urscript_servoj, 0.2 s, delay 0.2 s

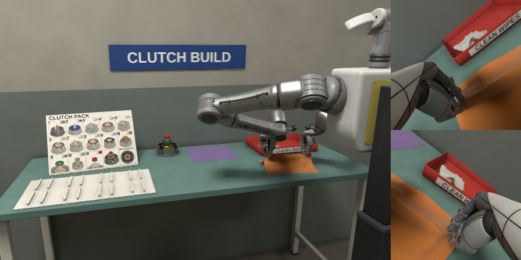R joints 59 32 -92 135 21 -106 115, 449 -17 66, 0 0 -100, 100 -5 0, 0, tips 18 44 133, 26 59 135, 6 60 134, -11 46 60. L joints 53 65 -95 143 10 -79 102, 460 189 66, 0 0 -100, -100 5 0, 0, tips 18 -45 133, 26 -59 135, 6 -58 134, -11 -46 60. Torso joints 811. Base. Camera -843 885 564, 94 -23 -25, -24 -97 0
servoj([1.0358, 0.5637, -1.6092, 2.3634, 0.3598, -1.8492, 2.0143]) # right
rq_move(255) # right
set_thumb([0.018, 0.044, 0.133]) # right
set_index([0.026, 0.059, 0.135]) # right
set_middle([0.006, 0.060, 0.134]) # right
set_ring([-0.011, 0.046, 0.060]) # right
servoj([0.9287, 1.1411, -1.6517, 2.5043, 0.1707, -1.3810, 1.7864]) # left
rq_move(255) # left
set_thumb([0.018, -0.045, 0.133]) # left
set_index([0.026, -0.059, 0.135]) # left
set_middle([0.006, -0.058, 0.134]) # left
set_ring([-0.011, -0.046, 0.060]) # left
set_torso([0.811])
set_base([0.000, 0.000, 0.0000])

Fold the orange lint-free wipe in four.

servoj([1.0355, 0.5630, -1.6100, 2.3628, 0.3593, -1.8494, 2.0141]) # right
set_thumb([0.018, 0.049, 0.131]) # right
set_index([0.025, 0.054, 0.133]) # right
set_middle([0.006, 0.057, 0.133]) # right
set_ring([-0.011, 0.046, 0.061]) # right
servoj([0.9292, 1.1401, -1.6514, 2.5035, 0.1708, -1.3814, 1.7865]) # left
set_thumb([0.018, -0.051, 0.131]) # left
set_index([0.024, -0.053, 0.133]) # left
set_middle([0.007, -0.057, 0.133]) # left
set_base([0.000, 0.000, 0.0002])
